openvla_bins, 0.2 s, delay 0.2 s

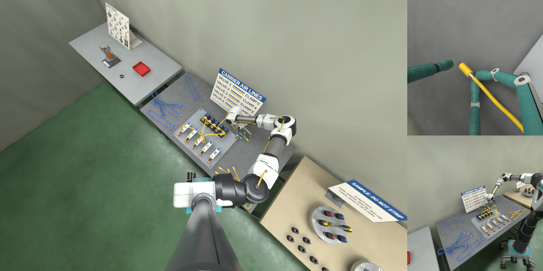R 357 18 1197, 43 65 63, -61 -31 73, 28, tips 0 -47 199, 6 4 200, -6 4 199. Base. Head -2 69. Camera 1144, 0 -36 -93

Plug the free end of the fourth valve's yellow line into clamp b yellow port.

127 128 128 117 140 124 39 128 128 128 128 128 128 128 128 128 128 128 128 128 128
